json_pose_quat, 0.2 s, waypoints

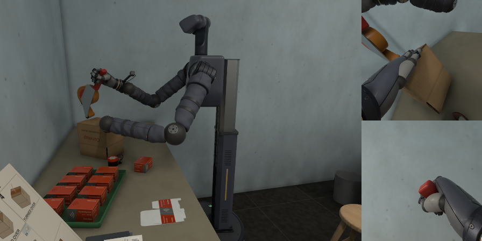R 613 125 1237, 51 86 -1, 64 -37 67, 0, tips 20 60 108, 20 40 77, 4 27 75, -8 25 74, -19 26 74. L 533 132 924, 12 -48 -87, -18 85 -50, 29, tips 56 -104 74, 27 -143 97, 5 -154 102, -18 -145 97, -40 -123 85. Base. Camera 254 1364 1320, -7 -97 -25, -100 7 1
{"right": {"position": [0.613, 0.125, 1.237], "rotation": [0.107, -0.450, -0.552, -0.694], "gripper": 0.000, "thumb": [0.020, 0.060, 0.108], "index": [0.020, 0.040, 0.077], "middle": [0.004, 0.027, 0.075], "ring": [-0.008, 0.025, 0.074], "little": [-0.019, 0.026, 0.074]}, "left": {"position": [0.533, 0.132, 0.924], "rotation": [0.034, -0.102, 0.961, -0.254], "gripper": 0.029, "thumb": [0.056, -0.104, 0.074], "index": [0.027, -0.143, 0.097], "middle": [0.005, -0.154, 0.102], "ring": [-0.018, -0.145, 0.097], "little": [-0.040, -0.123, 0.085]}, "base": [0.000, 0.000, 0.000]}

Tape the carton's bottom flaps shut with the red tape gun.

{"right": {"position": [0.607, 0.129, 1.226], "rotation": [0.098, -0.442, -0.559, -0.695], "thumb": [0.021, 0.077, 0.095], "index": [0.019, 0.036, 0.071], "middle": [0.004, 0.026, 0.068], "ring": [-0.008, 0.025, 0.072], "little": [-0.017, 0.025, 0.072]}, "left": {"position": [0.532, 0.133, 0.915], "rotation": [0.028, -0.104, 0.965, -0.239], "gripper": 0.026, "thumb": [0.055, -0.104, 0.074], "index": [0.026, -0.137, 0.103], "middle": [0.004, -0.152, 0.103], "ring": [-0.018, -0.143, 0.099], "little": [-0.039, -0.121, 0.087]}}
